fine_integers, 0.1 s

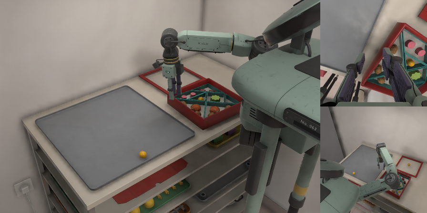R 687 -19 117, -8 -5 -100, 46 -89 1, 39. Base. Camera -276 750 868, 67 -49 -55, -59 -81 -1
68704,-1884,11715,30215,7421,-1344,3850,0,0,0

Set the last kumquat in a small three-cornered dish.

65756,3247,11882,28493,12518,-1073,3851,8,7,-1
